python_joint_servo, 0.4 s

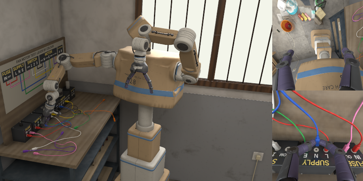R joints 79 73 -113 88 -56 -21 90, 313 -607 56, 8 -31 -95, 97 25 0, 5, tips 0 -12 144, 0 10 146. L joints 141 5 -91 99 -84 51 -84, 276 69 452, 0 0 -100, 0 -100 0, 126, tips 0 75 146, 0 -74 147. Torso joints 633. Base. Camera 1457 623 981, -83 -40 -38, -45 89 3
right.servo_j([1.377, 1.278, -1.977, 1.530, -0.972, -0.364, 1.575])
right.gripper.move(0.005)
right.move_thumb(0.000, -0.012, 0.144)
right.move_index(0.000, 0.010, 0.146)
left.servo_j([2.466, 0.086, -1.589, 1.723, -1.470, 0.886, -1.464])
left.gripper.move(0.126)
left.move_thumb(0.000, 0.075, 0.146)
left.move_index(0.000, -0.074, 0.147)
torso.move(0.633)
base.move(0.000, 0.000, 0.000)

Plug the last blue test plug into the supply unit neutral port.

right.servo_j([1.358, 1.273, -1.982, 1.518, -0.943, -0.370, 1.567])
right.gripper.move(0.000)
right.move_thumb(0.000, 0.012, 0.131)
right.move_index(0.000, -0.025, 0.123)
left.servo_j([2.466, 0.087, -1.590, 1.722, -1.471, 0.886, -1.466])
